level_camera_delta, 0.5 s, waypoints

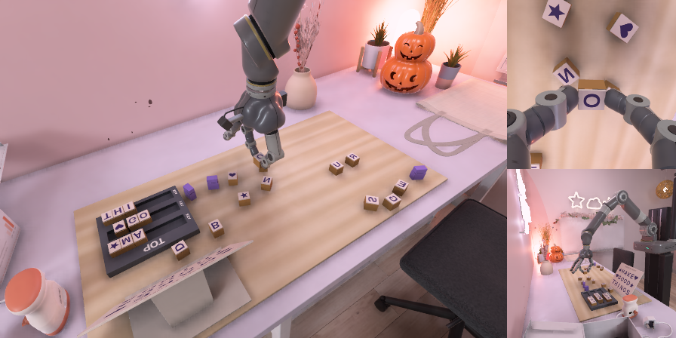R -4 411 515, -5 100 9, -56 -10 82, 24, tips 0 -25 176, 30 109 170, 0 23 178, -30 107 170. Base. Camera 510, -3 66 75, 100 5 0

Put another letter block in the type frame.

R334502418503504502485t500504499i500506495m500494498r500500500 B500500500
